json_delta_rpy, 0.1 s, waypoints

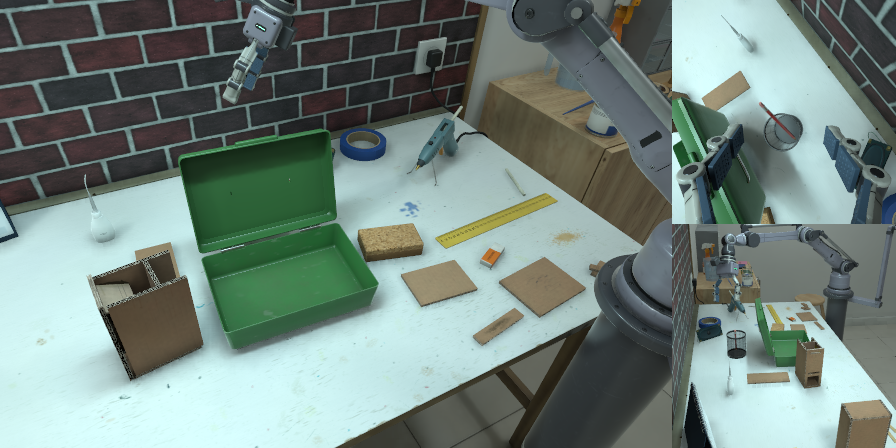R 693 -178 247, 38 25 -89, 17 -96 -20, 86. Camera 299 532 617, 22 -73 -65, -95 -31 3

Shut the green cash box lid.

{"arm": {"position": {"x": -8.9, "y": 11.4, "z": 16.0}, "rotation": {"roll": -0.3, "pitch": 5.2, "yaw": -8.0}}}
